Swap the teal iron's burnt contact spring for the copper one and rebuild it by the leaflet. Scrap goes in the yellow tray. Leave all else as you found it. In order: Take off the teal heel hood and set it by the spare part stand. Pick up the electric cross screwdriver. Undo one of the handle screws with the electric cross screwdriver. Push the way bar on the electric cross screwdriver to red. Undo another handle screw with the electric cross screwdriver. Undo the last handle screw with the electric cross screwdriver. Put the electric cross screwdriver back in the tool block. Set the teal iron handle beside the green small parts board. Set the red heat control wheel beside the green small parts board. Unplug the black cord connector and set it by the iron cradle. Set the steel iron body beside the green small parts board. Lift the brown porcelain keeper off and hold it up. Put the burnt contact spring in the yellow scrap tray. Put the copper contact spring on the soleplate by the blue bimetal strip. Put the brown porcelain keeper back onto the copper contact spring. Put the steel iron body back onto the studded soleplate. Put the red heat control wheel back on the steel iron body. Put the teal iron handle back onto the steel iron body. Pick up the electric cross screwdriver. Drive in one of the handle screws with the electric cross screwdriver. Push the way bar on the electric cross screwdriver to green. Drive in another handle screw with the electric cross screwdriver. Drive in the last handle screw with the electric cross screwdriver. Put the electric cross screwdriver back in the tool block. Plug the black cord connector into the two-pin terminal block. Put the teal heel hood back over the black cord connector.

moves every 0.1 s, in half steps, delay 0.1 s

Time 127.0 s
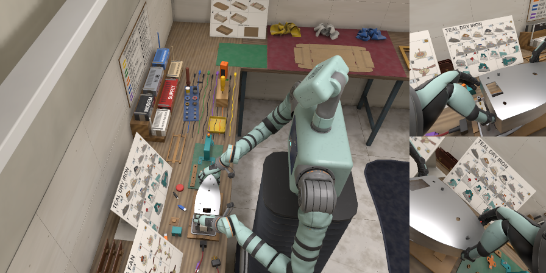C548 R502838489498599487400499509063t511501605i519579606m504573605e577804549 L499841445500582557600501499065t512499604i520422605m506423605e578806371

R535498567e539478567 L540496581502500504500
R534498566498498501500e541472566 L539496579503498501500t507498500
R532496567499498503500e544468563 L539496579503498501500
R531496565499498503500 L537496580501498502500e515512555
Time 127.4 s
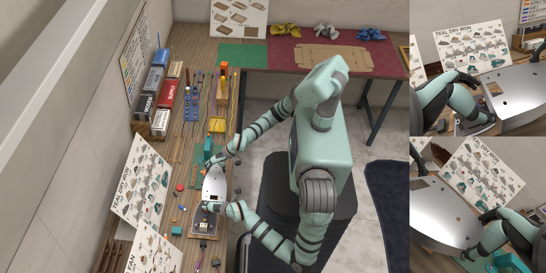C548 R509839504497599487400498507063t510501605i519579606m504573605e584800560 L506841459498582557600503500065t513500604i520423605m506423605e583810382

R534498566 L539498579e498508539
R534498566498496501500t508520500 L539496579502500504500t507498501e492504533
R533496564499496503500 L538496577502498504500i502502500e490504537
R533496564 L538496577e500504547
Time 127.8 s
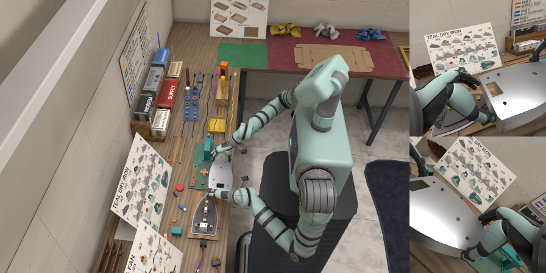C548 R515838520495599487400496505063t511501605i519579606m504573605e594790574 L513841475495582556600505502064t513499604i520422605m506423605e585812391

R533498564501498502500 L538498577503500501500e512504559
R533500564 L538500577504498503500e520500564
R528518553498498501500 L532516567
R519544533498498501500 L524542546
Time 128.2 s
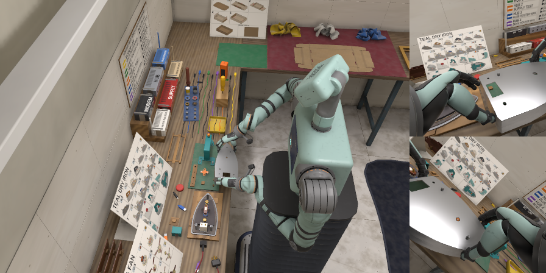C548 R522839535494599487400495504063t511501605i519579606m504573605e603778583 L521842491493582557600506504064t512499605i520423605m506423605e587812402

R511562512 L513562525t508498500
R504570500 L506570511
R501562493 L503562505e487500509
R500546491 L502546504i502502501
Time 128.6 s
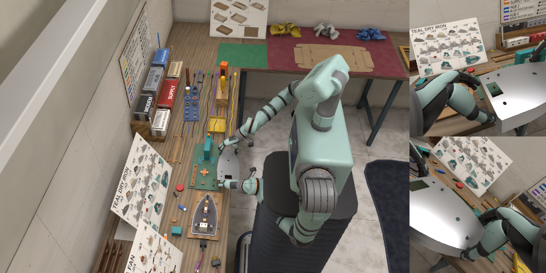C548 R524854540494599487400494503063t511501605i519579606m504573605e607780582 L523856495493582557600506504064t513499605i520422605m506423605e588812407

R501530493 L500528504
R501518493 L503516505
R501512493 L503512505
R500510491 L502510504e488500504
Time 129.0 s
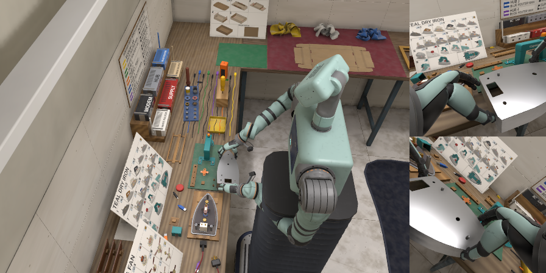C548 R524861540494599487400494503063t511500605i519579606m504573605e607785578 L523863495493582557600506503064t513499604i520422606m506423605e586812408

R500506491 L502506504e487500500
L500504504i501502500
R500502491
L500500504500500500500
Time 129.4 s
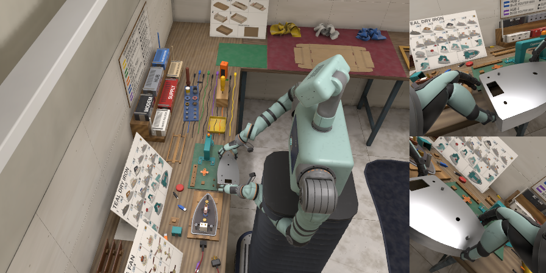C548 R524861540493599487400494503063t511500605i519579606m504572605e607785578 L523864495493582557600506503064t514499604i521423606m506423605e584812407

Lt506499500
Rt508520500
Li500501500
Rt504510501i500495501m500495500 L499500503
Rt499500500i500499500m500499500 L499500498
R500500491t500499500i500501500m500501500 L499500494
R501498493t501499500i500502500m500501500 L500498491t504498501
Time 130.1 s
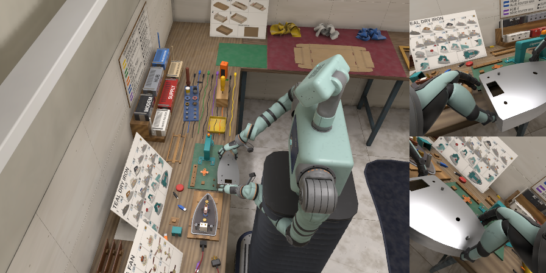C548 R524861540493599487400493503064t510499604i518580606m504573605e607785577 L523864495493582557600506503064t514499604i520423605m506423605e584812407

Rt501499500i500502500m500502500 L501484488i500499500
R501496497t501498500i500502500m500502500 L501458484t501499500
R499490498t502492499i501506499m501513500 L501434484t498500500e508502476
R499480498t502493499 L501416488t496501500e506500481
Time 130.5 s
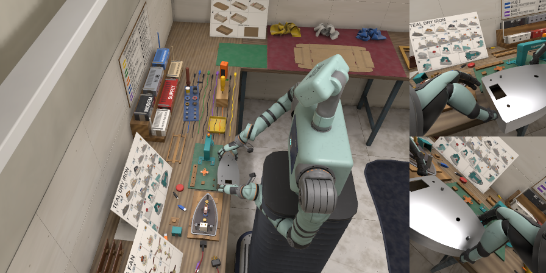C548 R524861539494599486400494503071t510496604i519583606m504576605e607785578 L523858492493582557600506503062t518498605i521423606m506423605e586812403

R501460497t502497500i501503500m501509500 L492414484496500500500t496501500
R501434497 L478426475486502498500
R496418493 L465452467477504499500
R490408485502500499500e485462528 L453476457470506500500
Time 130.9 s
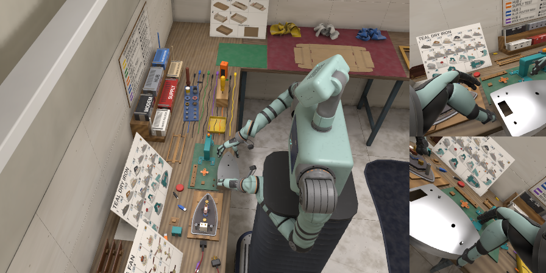C548 R524853539494599487400494503080t513491604i520587605m505587605e607781581 L521843488494584553600506502063t514498605i521423606m506423605e586812402

R476424463506502499500e464494509 L447492451468506499500e444498491
R457458430512504496500 L448496448467506497500e427494481
R442480410515504494500 L448496448467506497500e421488478
R441486407517504493500 L446496449467506497500e426486484
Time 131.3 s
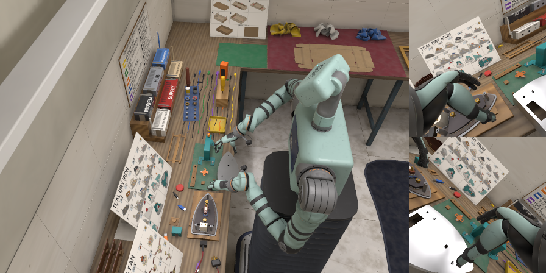C548 R519838531495599491400495505080t513491604i520585606m505588605e600782581 L510840478497595532600505496063t513498605i521423606m506423605e574812400

R442486406517506493500 L447498451467506497500e429482485
R445486407518506495500 L450500452465506498500e438482489
R452486417516504496500 L462510461473504500500e459486494
R460488431512502498500 L481532476487502500500
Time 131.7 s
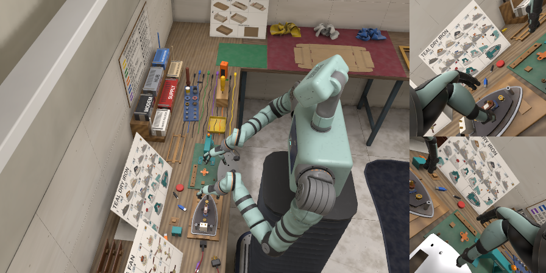C548 R506836510500600504400499509080t513491604i520585606m505588605e580798562 L499841466500600507600501491063t513498605i521423606m506423605e559808396

R475490452508502498500 L494534489493500499500
R492492480 L501516497
R501496497
R503498501
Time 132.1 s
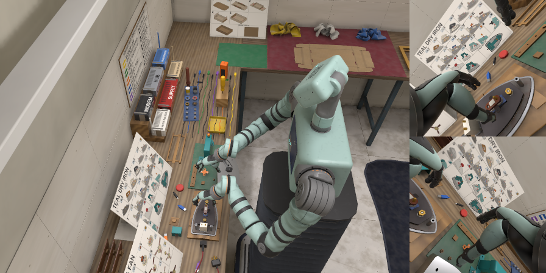C548 R500834500502599511401501510080t513491604i520585606m505588605e571802549 L496847462500600499600500490063t513498605i521423606m506423605e556807395

hold
hold
hold
hold
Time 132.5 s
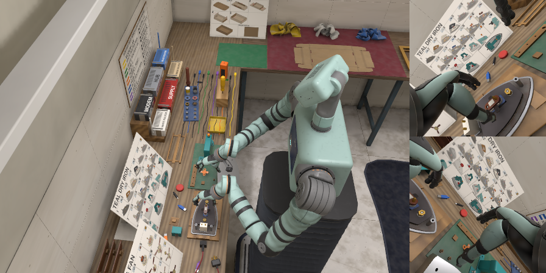C548 R500834500502599511401501510080t513491604i520585606m505588605e571802549 L496847463500600499600500490063t513498605i521423606m506423605e556807395

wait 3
Rm500499500
R499496498t500499500i498503499m500487500
Ri496503499m499462487
R502498499t500499500i494503499m499456470
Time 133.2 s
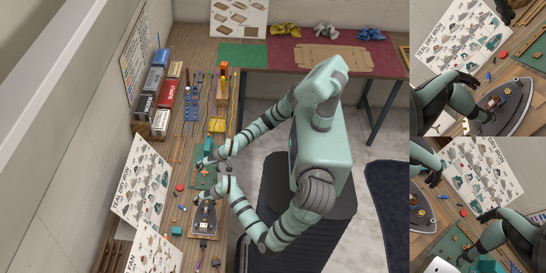C548 R499834500502599511401500510079t513491604i518587605m505579605e571802549 L496847463500600499600500490063t513498605i521423606m506423605e556807395

Rt500499500m501467461
Rm501486471
Rm501496487
Rm500499495
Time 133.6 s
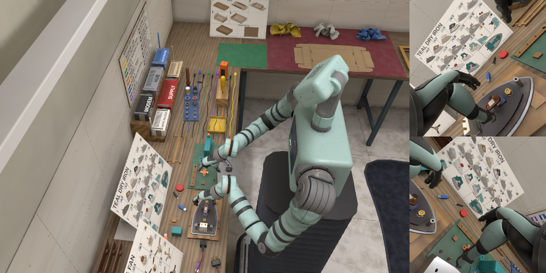C548 R500834500502599510401500510060t513490603i513587605m505538567e571802549 L496847463500600499600500490063t513498605i521423606m506423605e556807395

hold
hold
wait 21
Rt500502501i500499500 L502500499t499501500
Rt500508500i499494500 L502518499501502502500t499496500i499505500m500506500
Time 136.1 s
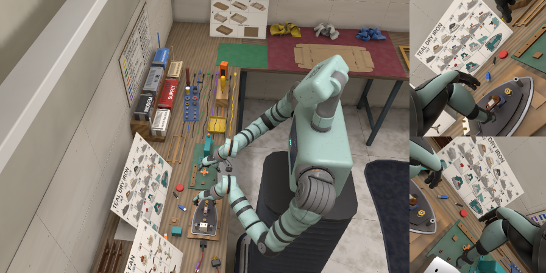C548 R500834500502599511401500510059t513490603i513587605m505537562e571802549 L496847463500600499600500490063t513498605i521423606m506423605e556807395

Rt500511496i499489493 L502538499t500490500i499511500m500512500
Rt500511494i500489490 L501536497i500511500m500512500
Ri500493489 L501522497502500499500t500491500i500510500m500505500
Rt501502494 L504514498t500493500i500505500m500504500
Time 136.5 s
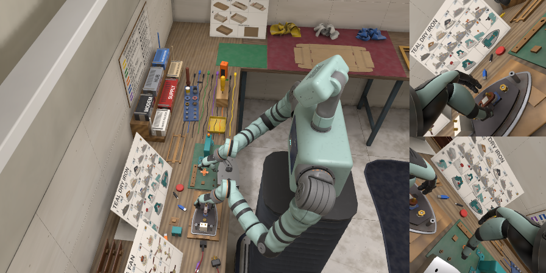C548 R500834500502599511401501510036t515506603i513573598m505537562e571802549 L496854462499600500599500489044t513490605i520433606m506434606e556807395

Rt496497492i500498497 L503510501t500498500
Ri500499498 L503504501t500497500
Rt499496492 L502500499t500496499i500503499m500503499
Rt499500496 Lt500498500i500501500m500501500
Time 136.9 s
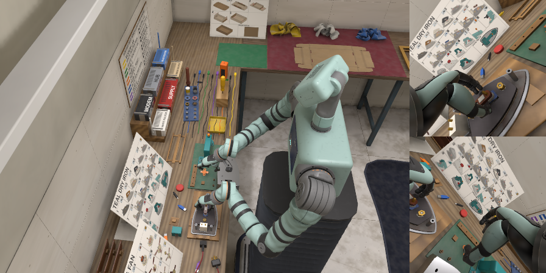C548 R500834500502599510401500510034t513507597i513570593m505537562e571802549 L496856463500600500599500489036t513485605i520437606m506437606e556807395

Rt500503500i501496500m500500499
Rt500501497i500500501m500499500 Lt500501500i500499500
Rt500501500i500498500m500499500
Rt500505500i500495499m500500498
Rt500510500i501490498m500500497
Rt500510497i501492498 Lt500497500i500502500m500503500
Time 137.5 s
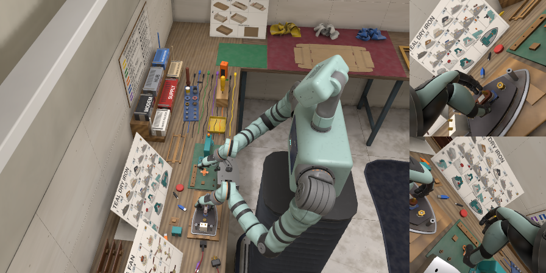C548 R500834500502599511401500510028t513510595i513566592m505536561e571802549 L496856462500600500599500489034t513484605i520438605m506438606e556807395

Rt500496497i499507501m500500502 Lt500494500i500504500m500506500
Li500504500
Lt500495500i500504500m500506500
Ri500503500 Lt500495500i500504500m500506500
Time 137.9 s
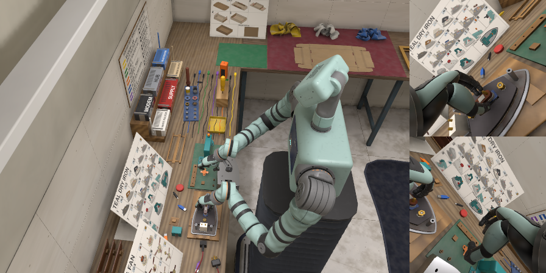C548 R500834500502599511401500510028t513511592i513568593m505536561e571802549 L496856462500600500599500489026t513480605i520441605m506442606e556807395

Li500504500m500506500
Lt499496500i500504500m500506500
Lt499495500i500505500m500506500
Lt499500500i500505500m500501499
